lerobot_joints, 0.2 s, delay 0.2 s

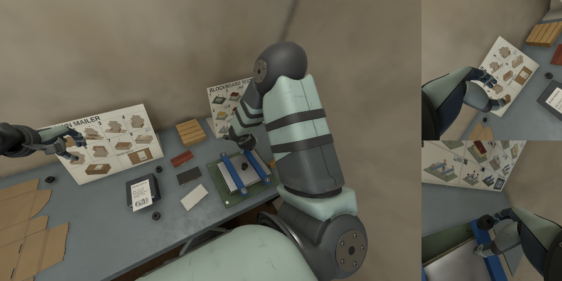R joints 129 7 2 125 37 16 61, 422 -348 108, 0 1 -100, 46 -89 0, 64, tips 12 1 104, 20 77 106, 6 77 105, -8 33 56. L joints 161 47 37 118 51 -10 -34, 484 243 348, 0 0 -100, -99 17 0, 36, tips 12 -15 104, 20 -63 105, 6 -63 105, -8 -34 55. Torso joints 820. Base. Head -23 53. Camera 124 -29 695, 56 -24 -80, -39 -92 0
{"right_j1.pos": 129.3, "right_j2.pos": 7.4, "right_j3.pos": 1.7, "right_j4.pos": 125.3, "right_j5.pos": 37.4, "right_j6.pos": 16.1, "right_j7.pos": 60.9, "right_grip.pos": 79, "right_thumb_x.pos": 12.4, "right_thumb_y.pos": 0.9, "right_thumb_z.pos": 104.5, "right_index_x.pos": 19.5, "right_index_y.pos": 77.1, "right_index_z.pos": 105.6, "right_middle_x.pos": 5.6, "right_middle_y.pos": 77.2, "right_middle_z.pos": 105.3, "right_ring_x.pos": -8.4, "right_ring_y.pos": 33.5, "right_ring_z.pos": 55.5, "left_j1.pos": 160.6, "left_j2.pos": 47.0, "left_j3.pos": 36.9, "left_j4.pos": 118.2, "left_j5.pos": 50.9, "left_j6.pos": -10.1, "left_j7.pos": -34.0, "left_grip.pos": 44, "left_thumb_x.pos": 12.3, "left_thumb_y.pos": -15.2, "left_thumb_z.pos": 104.3, "left_index_x.pos": 20.2, "left_index_y.pos": -63.2, "left_index_z.pos": 105.3, "left_middle_x.pos": 5.6, "left_middle_y.pos": -63.5, "left_middle_z.pos": 105.4, "left_ring_x.pos": -8.3, "left_ring_y.pos": -34.0, "left_ring_z.pos": 55.0, "t1.pos": 819.6, "forward.pos": 0.0, "left.pos": 0.0, "turn_left.pos": 0.0, "pan.pos": -22.8, "tilt.pos": 52.6}

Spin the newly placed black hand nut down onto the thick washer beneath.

{"right_j1.pos": 129.7, "right_j2.pos": 3.0, "right_j3.pos": 5.7, "right_j4.pos": 130.5, "right_j5.pos": 40.2, "right_j6.pos": 16.3, "right_j7.pos": 69.0, "right_grip.pos": 79, "right_thumb_x.pos": 12.2, "right_thumb_y.pos": 1.0, "right_thumb_z.pos": 104.5, "right_index_x.pos": 19.5, "right_index_y.pos": 77.3, "right_index_z.pos": 105.6, "right_middle_x.pos": 5.6, "right_middle_y.pos": 77.4, "right_middle_z.pos": 105.3, "right_ring_x.pos": -8.3, "right_ring_y.pos": 33.4, "right_ring_z.pos": 55.6, "left_j1.pos": 160.3, "left_j2.pos": 46.9, "left_j3.pos": 36.9, "left_j4.pos": 118.0, "left_j5.pos": 50.8, "left_j6.pos": -10.1, "left_j7.pos": -34.0, "left_grip.pos": 44, "left_thumb_x.pos": 12.2, "left_thumb_y.pos": -15.4, "left_thumb_z.pos": 104.2, "left_index_x.pos": 20.3, "left_index_y.pos": -63.3, "left_index_z.pos": 105.3, "left_middle_x.pos": 5.5, "left_middle_y.pos": -63.7, "left_middle_z.pos": 105.3, "left_ring_x.pos": -8.3, "left_ring_y.pos": -34.1, "left_ring_z.pos": 54.6, "t1.pos": 819.6, "forward.pos": 0.1, "left.pos": 0.0, "turn_left.pos": 0.0, "pan.pos": -22.8, "tilt.pos": 52.6}
